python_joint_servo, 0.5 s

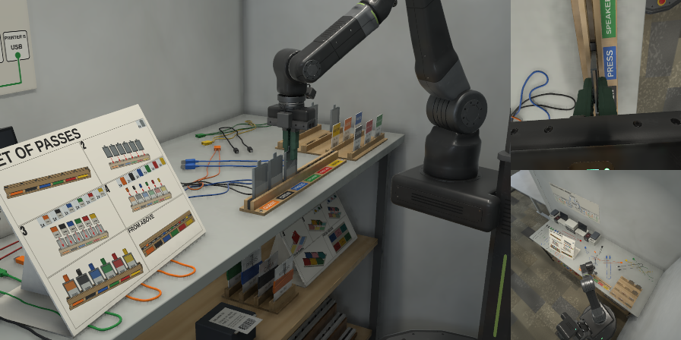R joints -71 34 91 1 55 145, 269 424 989, -1 1 -100, -96 -27 0, 6. Torso joints 493. Base. Camera -723 1481 1413, 69 -65 -31, -69 -73 0
arm.servo_j([-1.245, 0.592, 1.582, 0.011, 0.960, 2.537])
arm.gripper.move(0.006)
torso.move(0.493)
base.move(0.000, 0.000, 0.000)

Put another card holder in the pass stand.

arm.servo_j([-1.245, 0.594, 1.584, 0.011, 0.958, 2.537])
arm.gripper.move(0.028)
